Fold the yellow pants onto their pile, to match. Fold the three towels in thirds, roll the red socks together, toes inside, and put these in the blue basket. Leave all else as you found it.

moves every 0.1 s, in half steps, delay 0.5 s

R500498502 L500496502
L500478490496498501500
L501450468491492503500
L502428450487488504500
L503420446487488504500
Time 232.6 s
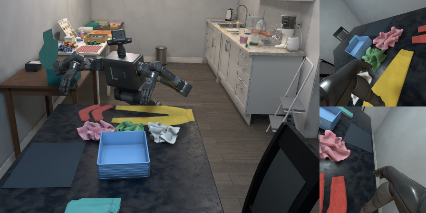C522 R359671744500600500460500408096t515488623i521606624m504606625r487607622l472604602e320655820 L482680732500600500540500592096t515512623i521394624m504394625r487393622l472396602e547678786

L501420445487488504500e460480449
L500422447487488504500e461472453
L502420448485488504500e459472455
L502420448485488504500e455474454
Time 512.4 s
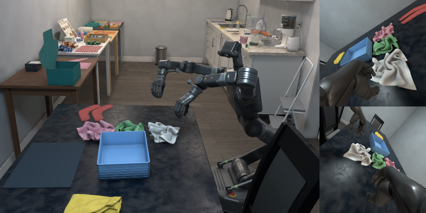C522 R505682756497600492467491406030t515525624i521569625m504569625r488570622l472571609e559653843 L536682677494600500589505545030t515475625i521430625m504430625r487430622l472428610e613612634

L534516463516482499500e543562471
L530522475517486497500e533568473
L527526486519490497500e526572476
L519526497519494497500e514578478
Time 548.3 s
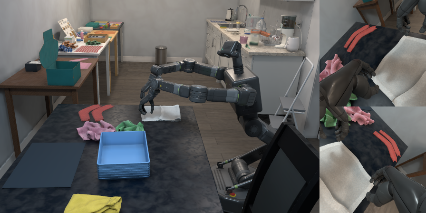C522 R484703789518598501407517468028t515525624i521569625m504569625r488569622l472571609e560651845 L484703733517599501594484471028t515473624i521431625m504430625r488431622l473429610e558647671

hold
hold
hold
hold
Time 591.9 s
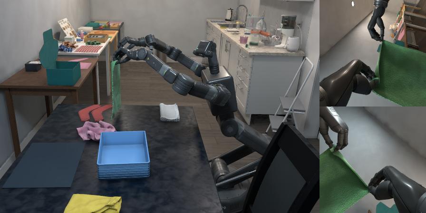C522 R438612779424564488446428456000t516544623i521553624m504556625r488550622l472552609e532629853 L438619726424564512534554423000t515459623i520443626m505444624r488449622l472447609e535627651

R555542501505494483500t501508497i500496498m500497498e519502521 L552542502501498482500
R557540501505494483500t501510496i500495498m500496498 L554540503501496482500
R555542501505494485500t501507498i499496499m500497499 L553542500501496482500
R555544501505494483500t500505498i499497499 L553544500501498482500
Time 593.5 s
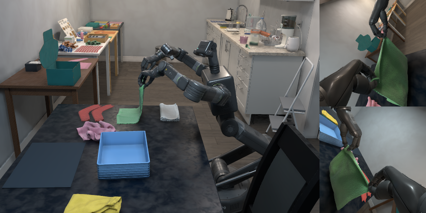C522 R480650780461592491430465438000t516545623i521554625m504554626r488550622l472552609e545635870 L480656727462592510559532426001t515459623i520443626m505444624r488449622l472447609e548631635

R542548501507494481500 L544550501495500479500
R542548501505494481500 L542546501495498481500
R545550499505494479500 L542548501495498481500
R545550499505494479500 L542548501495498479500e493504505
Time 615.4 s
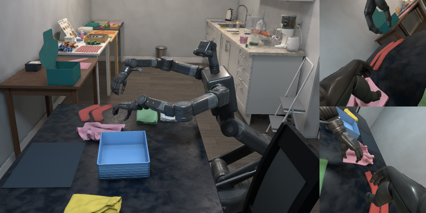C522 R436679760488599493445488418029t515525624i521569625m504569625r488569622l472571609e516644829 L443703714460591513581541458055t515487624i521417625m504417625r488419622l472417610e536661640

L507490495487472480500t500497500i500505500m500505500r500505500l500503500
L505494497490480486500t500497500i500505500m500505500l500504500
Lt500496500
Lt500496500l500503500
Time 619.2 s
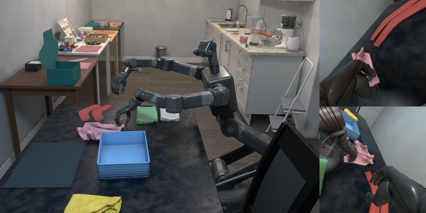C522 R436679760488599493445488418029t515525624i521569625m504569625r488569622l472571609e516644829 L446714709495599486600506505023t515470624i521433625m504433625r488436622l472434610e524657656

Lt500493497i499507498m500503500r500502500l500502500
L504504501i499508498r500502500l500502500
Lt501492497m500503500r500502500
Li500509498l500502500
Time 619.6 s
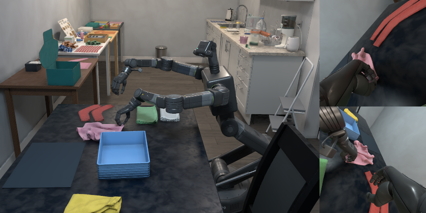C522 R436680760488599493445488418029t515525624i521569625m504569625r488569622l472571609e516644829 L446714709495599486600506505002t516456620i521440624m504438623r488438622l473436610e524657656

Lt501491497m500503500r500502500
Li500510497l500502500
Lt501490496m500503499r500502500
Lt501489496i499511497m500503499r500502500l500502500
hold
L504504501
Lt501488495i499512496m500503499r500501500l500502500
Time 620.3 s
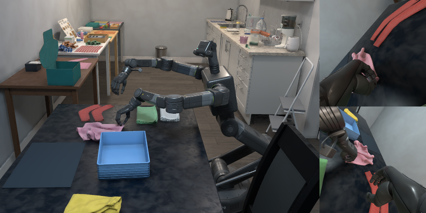C522 R436680760488599493445488418029t515525624i521569625m504569625r488569622l472571609e516644829 L446714709495599486600506505000t516456621i521440625m504442624r488443622l473441610e524657656

L504504499m500504499r500501500
hold
Li500512496r500501500
hold
Lt501487495
Lr500501500
R504498499 L504502499i499513496l500501500
R509498491500498500500 L513488492502504500500m501504499
R515500484500496500500 L525474486502508502500t501487494
R520498479500494500500 L531462481504512503500i500513495r500501500
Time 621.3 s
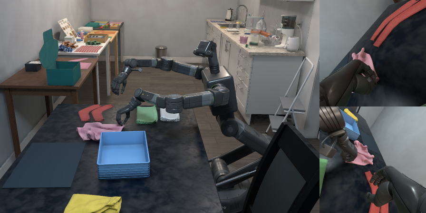C522 R436679760488599493445488418029t515525624i521569625m504569625r488569622l472571609e516644829 L446714709495599486600506505000t516456622i521441625m504444624r488447622l473445610e524657656

R524498480500494500500e501494496 L533458481504512503500t501486494i500513495m500504498l500501500
R521500481502494500500 L547468475506514501500
R521500481502494500500 L560476467508518499500
R521502481500494500500 L569486461509520497500
R522502479500494500500 L570486459509520495500
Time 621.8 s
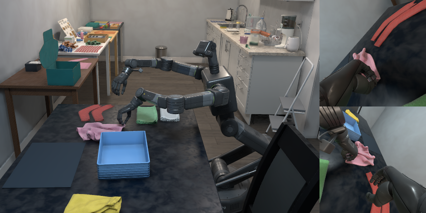C522 R437680758488599493446488417029t515525624i521569625m504569625r488569622l472571609e516644829 L449711708493599487600507501000t516456622i520441626m504445625r488448622l473446610e526656653

R519502481500494498500 L570484459509520495500
R519500481500494498500 L569484461509520497500e574498443
R521500483500494500500 L572486459509520497500e577498448
R521500481502494500500 L571486461509520495500e581502450
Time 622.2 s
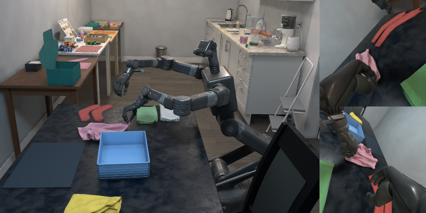C522 R441680754489599493450489414029t515525624i521569625m504569625r488569622l472571609e516643829 L458705702492599492599508491000t516456622i521442626m504445625r488448622l473447610e534654642

R521500483502494500500 L573492465509518495500e580506458
R519500481500494500500 L572500471509516495500
R519500483500494500500 L573504473509514495500
R519502483500494498500 L575506476507514495500
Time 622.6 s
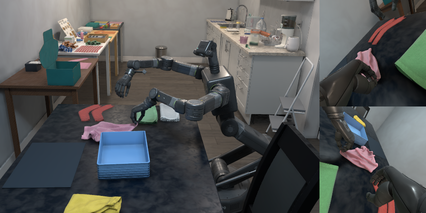C522 R445681749490599493453489412029t515525624i521569625m504569625r488569622l472571609e516643828 L472703694493600499597507477000t517456622i521442626m504445625r488448622l473447610e549655629

R521500481502494498500 L575506474507514495500
R521500481502494500500 L575506474507514495500
R521500481500494500500 L575504474509514497500
R519500483500494500500 L575504476509516497500
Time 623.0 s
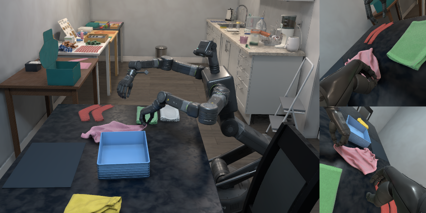C522 R449681745489599493457489410029t515525624i521569625m504569625r488569622l472571609e516643827 L487702687496600506594506466000t517456622i521442626m504445624r488448622l473447610e565655620

R519500483500494500500 L575504474507516495500
R519500483 L569504477507514495500
R512500490500498500500 L545502485
L519500495
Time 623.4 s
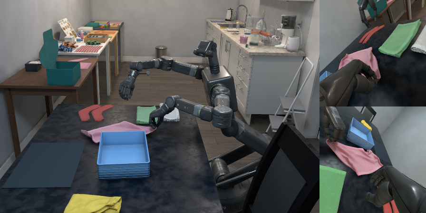C522 R453681741490599494461491409029t515525624i521569625m504569625r488569622l472571609e516643826 L502704682499599511590506457000t517456622i521441626m504445624r488448622l473447610e582658616

hold
hold
hold
hold
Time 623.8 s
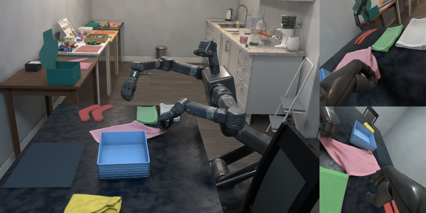C522 R456682737491599494464491407029t515525624i521569625m504569625r488569622l472571609e515643825 L516705677502599517586507449000t517456622i521441626m504445624r488448622l473447610e600659615

hold
R504496503
hold
hold
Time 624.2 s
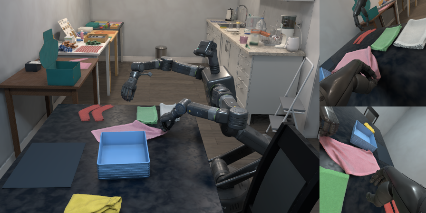C522 R456682737491599494464491407029t515525624i521569625m504569625r488569622l472571609e515643824 L517705677503599517586506449000t517456622i521441626m504445624r488448622l473447610e602659615

R502496502
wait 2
R506494511492510501500t500499500i500501500m500501500r500501500l501501500e506494523 L489470508503502505500
R511492520484520499500t500498500i500502500m500502500r500502500l501502500e513488545 L475440516506504511500
R514490527480526501500 L466420521506504515500
R514488525478528500500t500498500i500502500m500502500r500502500l500502500 L466422521506504515500
R515490523478528500500 L467424519508504515500
R515490523478528500500t500498500i500502500m500502500r500502500l500502500 L467424519508504515500
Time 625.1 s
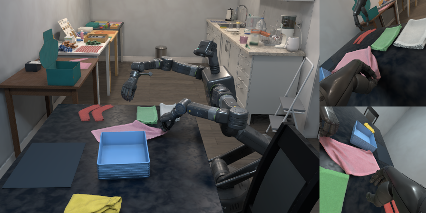C522 R456682737491599494464491407029t515525624i521569625m504569625r488569622l472571609e515643824 L517705677503599517586506449000t517456622i521441626m504445624r488448622l473447610e602659615

R517490523480526501500 L467424519508504515500
R517490523480526501500t500498500i500502500m500502500r500502500l500502500 L466422521506502515500
R513490520478524496500 L460426524501502516500
R509492518477520494500t501498500i500502500m500502500r500502500l500502500 L453430527499502518500
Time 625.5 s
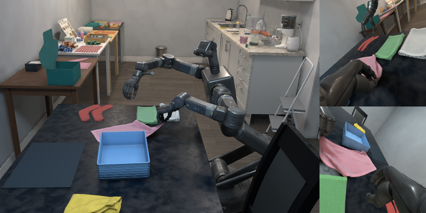C522 R458680741489598484450480416033t515523624i521571625m504571625r487571622l473573609e519640835 L511692680495598521583515447000t517456622i521441626m504446624r488448622l473447610e598659615

R505494517477520492500e512506526 L449434530497504520500e440476506
R505496517477520492500t500497500i500502500m500502500r500502500l500503500e511508522 L450436530495504519500
R508492515477520492500 L451432528495502521500
R507494517477518492500t500497500i500502500m500502500r500502500l500502500 L451434528495502521500
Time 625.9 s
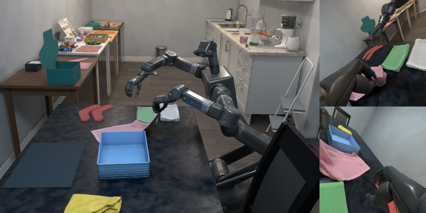C522 R461678745484595472435468431036t514521624i521573625m504573625r487573622l473575609e523637844 L503677684486596526580527446000t517455622i521441626m504446624r488448622l473447610e591657615

R507496517477518492500 L451434528495502519500
R507496517477520492500t500498500i500502500m500502500r500502500l500502500 L450434530495504519500
R507496517479520493500 L451434528497502520500
R508494515477518492500r500502500 L451436528496502522500
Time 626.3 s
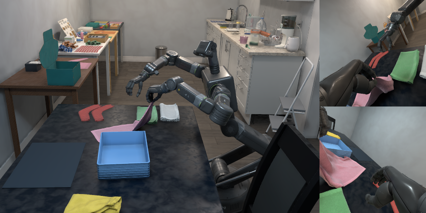C522 R462677747483590460425462446040t515519624i521575625m504575625r487575622l473577610e526638849 L492664689474594524575535443000t517455622i521441626m504446624r488448622l473447610e579653617

R506496515477516490500t500499500i500501500r500501500 L455444527497502518500
R504496515478514486500t500498500i500501500m500501500r500501500l500501500 L457454525495502515500
R502496512478514486500r500501500 L460460524496502513500
R502496512478514486500i500502500m500502500l500502500 L460460524498502514500e464480524
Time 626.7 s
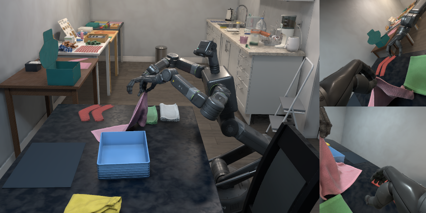C522 R463676750482584448417459463045t515517624i521577625m504577626r487577622l473579610e528645855 L482651694463590522568543441000t517455622i521441626m504446624r488448622l473447610e568648620

R502498512478514486500r500501500 L462462522498502512500e468480525
R502496512478514486500t500499500r500501500 L462460522498502512500e465480527
R502500512478512486500r500501500 L460462522496500512500e463484528
R500496512480512489500 L462464522496500512500e469482527
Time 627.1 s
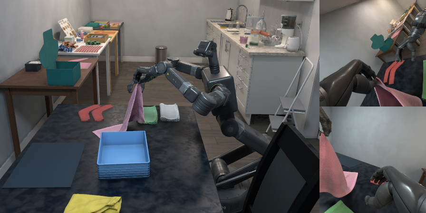C522 R464676753481576438410461479047t515516624i521578625m504578626r487579622l473580610e530652859 L471640699453586520562549439000t517455622i521441626m504446624r488448622l473447610e559644625

R503498509485508492500 L477476515498500510500
R504498503 L493488507
L502494500
hold
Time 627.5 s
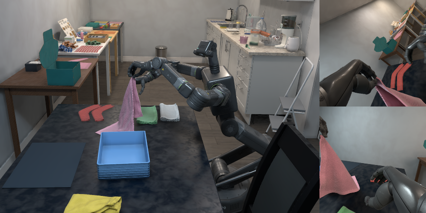C522 R464675755481568429406468494050t515514624i521580625m504580626r487580622l473582610e531657861 L463632703446582519557553437000t517455622i521441626m504446624r488448622l473447610e552640630

hold
hold
hold
R500498500
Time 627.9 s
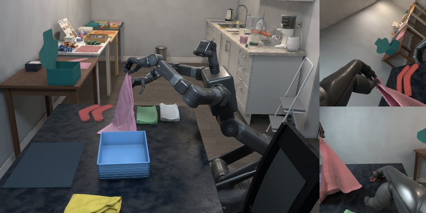C522 R463675756481561423404474503051t515514624i521580625m504580626r487580622l473582610e532661862 L457627706441579518554555436000t517455622i522441626m504446624r488448622l473447610e548637633

hold
hold
hold
hold
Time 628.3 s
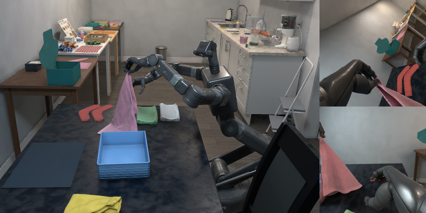C522 R463675756481561423404473502051t515514624i521580625m504580626r487580622l473582610e532661862 L457627706441579518554555436000t517455622i522441626m504446624r488448622l473447610e548637633

hold
hold
hold
hold
